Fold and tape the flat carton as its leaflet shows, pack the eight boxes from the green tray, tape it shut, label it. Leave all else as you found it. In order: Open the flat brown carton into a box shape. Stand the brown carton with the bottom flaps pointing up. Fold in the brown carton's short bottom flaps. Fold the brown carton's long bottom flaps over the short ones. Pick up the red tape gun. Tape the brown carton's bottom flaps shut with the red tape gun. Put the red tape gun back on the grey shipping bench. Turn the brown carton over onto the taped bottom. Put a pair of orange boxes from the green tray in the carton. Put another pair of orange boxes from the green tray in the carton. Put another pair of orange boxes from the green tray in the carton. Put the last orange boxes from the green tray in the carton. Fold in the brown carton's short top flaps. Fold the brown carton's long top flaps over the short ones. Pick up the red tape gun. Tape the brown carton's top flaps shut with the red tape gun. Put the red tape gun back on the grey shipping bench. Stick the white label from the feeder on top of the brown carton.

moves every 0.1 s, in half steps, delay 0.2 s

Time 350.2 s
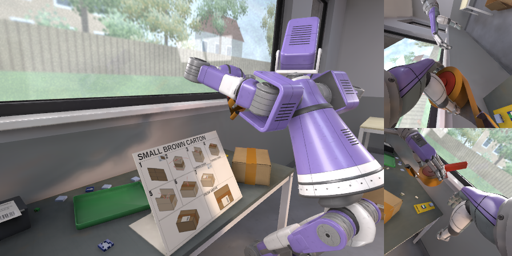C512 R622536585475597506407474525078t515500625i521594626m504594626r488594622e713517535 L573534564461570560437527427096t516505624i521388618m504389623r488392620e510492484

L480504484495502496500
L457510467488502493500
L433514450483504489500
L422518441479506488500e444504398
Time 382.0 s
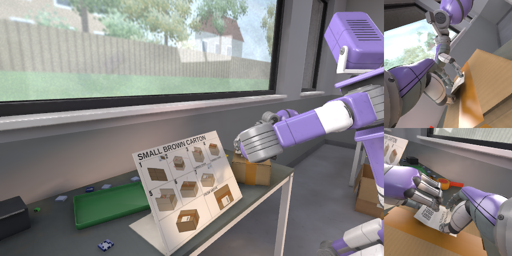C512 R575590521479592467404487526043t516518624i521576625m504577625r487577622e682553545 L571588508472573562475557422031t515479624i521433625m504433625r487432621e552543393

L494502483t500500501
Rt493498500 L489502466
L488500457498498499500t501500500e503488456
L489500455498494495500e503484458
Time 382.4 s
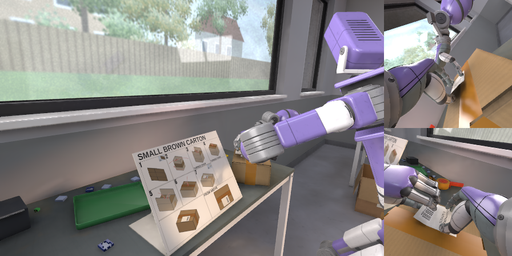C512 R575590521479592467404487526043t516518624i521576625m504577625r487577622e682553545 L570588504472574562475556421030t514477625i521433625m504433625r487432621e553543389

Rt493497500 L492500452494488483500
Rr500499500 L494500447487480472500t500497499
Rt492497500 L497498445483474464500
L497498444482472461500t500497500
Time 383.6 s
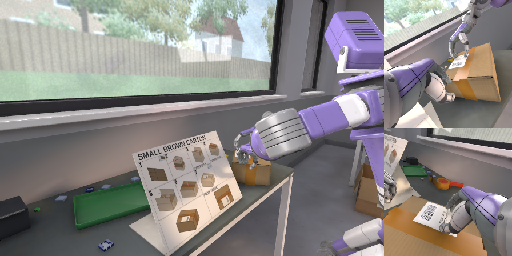C512 R575590521479592467404487526043t516518625i521576625m504577625r487577622e682553545 L569596474501594534537531413026t515474625i521433625m504433625r487432621e555532369

R497514486t491496499 L502528511
R492516469 L502510507
R490516458
R490518453t500497501
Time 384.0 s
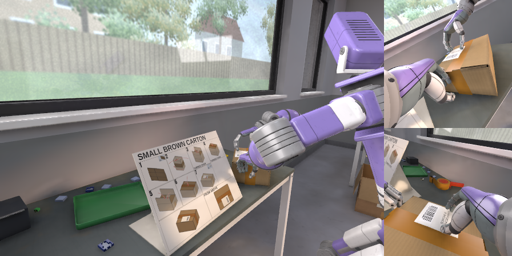C512 R574590519479592467404487526044t508517623i521576625m504577625r487577622e681554544 L570603476501594533537530412026t515474625i521433625m504433625r487432621e555537373

R488520451t506497502e483518487
R489520449t510497502 Li501497501
R489520449t512496502
R490520452t514496502 Li501496501
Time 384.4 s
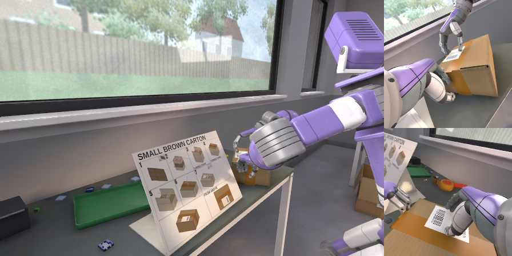C512 R572590510479593468404487525043t504518623i521576625m504577625r487577622e676556543 L570603476501594533538531412025t515474625i521435625m504433625r487432621e555537373

R490518453t513495502
R492514459t511495502
R507498494t507495501 Li501496501
R522484534 Li501496501
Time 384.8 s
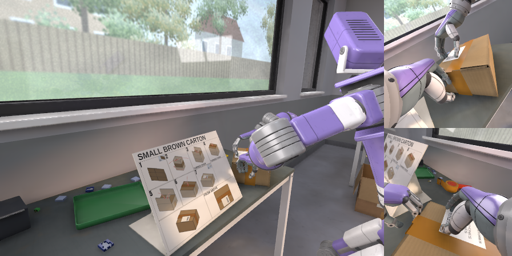C512 R569590502479592468404488526045t518517625i521576625m504577625r487577621e672560540 L570603476501594534538531413025t515474625i521434625m504433625r487432621e555537372

R536482564t499500500 Li500498500
R545490574t495503499 Li500500499
R549500576 Li499501499
R545504570
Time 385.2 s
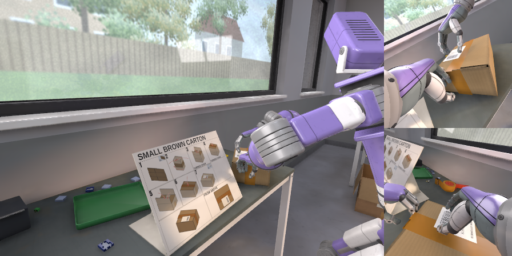C512 R576588512479592467404487526047t519515625i521576625m504577625r487577622e682555544 L570603477501594533537531412027t515474625i521431626m504433625r487432621e555537373

R531516550t498501500e539478510 Li500501500
R514526526
R499522491
R492514465
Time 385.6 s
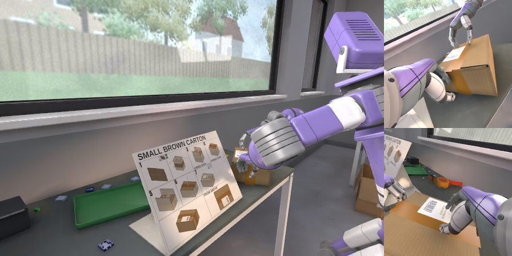C512 R583590523478592467404486526044t516517624i521576625m504577625r487576622e690551546 L570603477501594533537531412026t515474625i521432625m504433625r487432621e555537373

R487514448
R486514446
R487514444t502497501
R487514444t503496501
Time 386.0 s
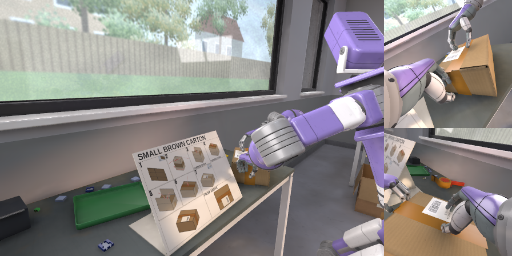C512 R581590515479592467404487526041t513520624i521576625m504577625r487576622e687554545 L570603476501594534537531412026t515474625i521434625m504433625r487432621e555537373

R485514441t504495501
R487512444t504493501 Li500498501
R487512444
R487510448t503493501 L498498499
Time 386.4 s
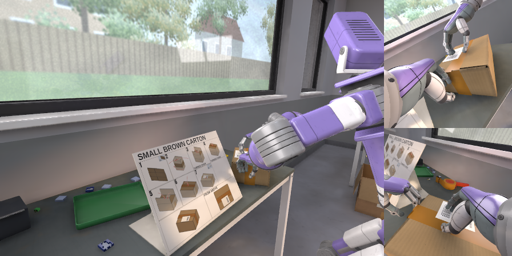C512 R578590505479592467404487525041t514521624i521576625m504577625r487576621e681558542 L570603476501594534537531412026t515474625i521433625m504433625r487432621e555537373

R494494470t503493501e482504496 L495482490
R500478489t503493502r500501500 L494466481
R500466504499500502500t500498501 L495464479
R502470507t498503500 L495472483i500501500
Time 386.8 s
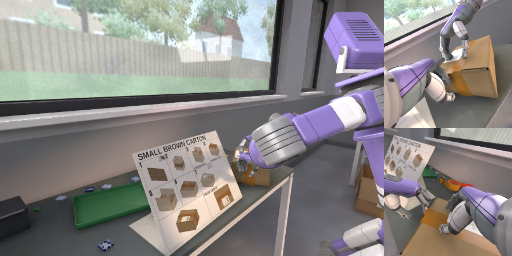C512 R576588499479592467404487526048t517513625i521576625m504577625r487577622e678560541 L569599474501594534537531412026t515474625i521432626m504433625r487432621e556534370

R500484504t498504499 L497486490
R499494502t498503499 L499496497
L500500500
hold
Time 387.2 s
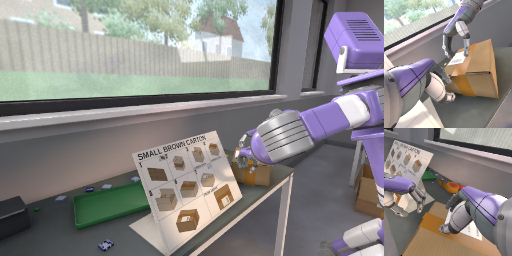C512 R577585500479592467404487525045t516516625i521576625m504577625r487577621e678558542 L569595472501594533537531412026t515474625i521433626m504433625r487432621e556532367

R501498503t500497500i500503500m500503500r500503500 L500498500t500502500i500498500m500498500r500498500
R502486518t500492500i500509500m500509500r500509500 L497484503t500507500i500492500m500492500r500492500
R501472537t500486500i500514500m500514500r500514500 L493466506t500513500i500487500m500487500r500487500
R504460557t500488500i500512500m500512500r500512500 L492448510t500516500i500484500m500484500r500485501e495470502
R507452569 L490438511t500518500i500483499m500483500r500483500e494462500
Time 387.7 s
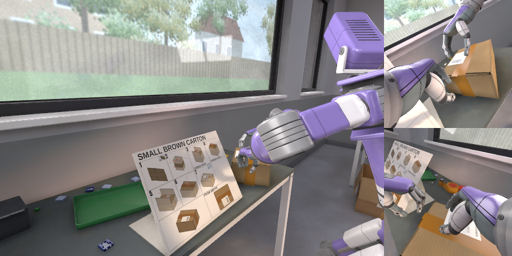C512 R577582502479592467404487525055t515512624i521582625m504582625r487583622e679555544 L568593473501594533537531412035t515478625i521428626m504428625r487427621e556530367

R506446575r500502500 L490432511m500488500e496462500
R505446572 L490434511e496464499
R504444574 L488432510e498464499
R507446573 L490432511e498464499
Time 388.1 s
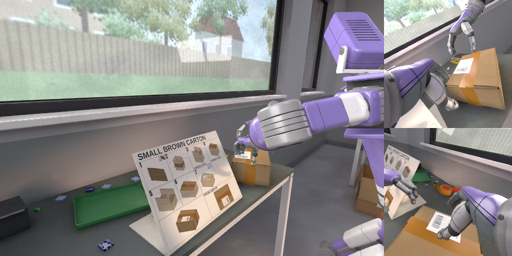C512 R578572516479592467404487525075t515502624i521591625m504592625r487592622e683547548 L566580475501594533537531412072t515497625i521410625m504409625r487409622e555522367

R507448573 L490432511
R507448573 L490434511
R505454562 L490444511
R502466546 L493458508
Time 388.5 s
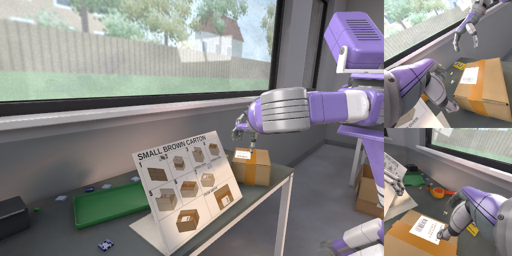C512 R579560532479592467404487525075t515502624i521592625m504592625r487592622e685539551 L564565477501594533537531412075t515498625i521409625m504408625r487408621e555515367

R501482526 L496476505
R501494509
L500500500
hold
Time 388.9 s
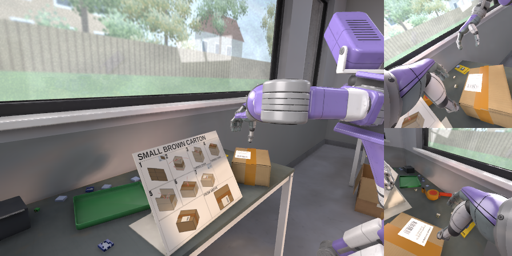C512 R580554540479592467404487525075t515502624i521592625m504592625r487592622e685537551 L563558478501594533537530412075t515498625i521409625m504408625r487408621e555512367

L500500500
hold
hold
hold
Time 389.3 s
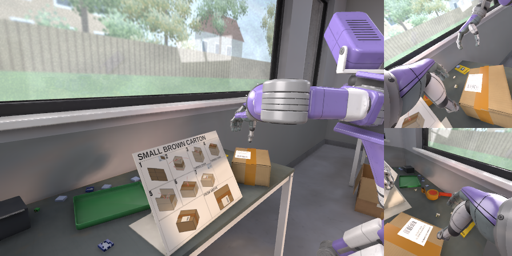C512 R580554540479592467404487525075t515502624i521592625m504592625r487592622e685537551 L563558478501594533537531412075t515498625i521409625m504408625r487408621e555512367

hold
hold
hold
hold
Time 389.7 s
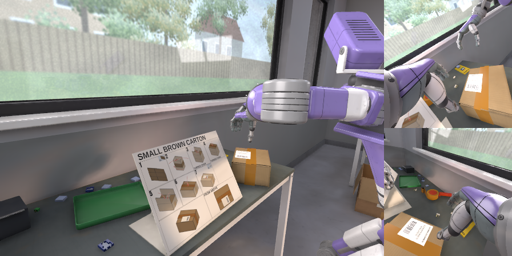C512 R580554540479592467404487525075t515502624i521592625m504592625r487592622e685537551 L563558478501594533537531412075t515498625i521409625m504408625r487408621e555512367

done
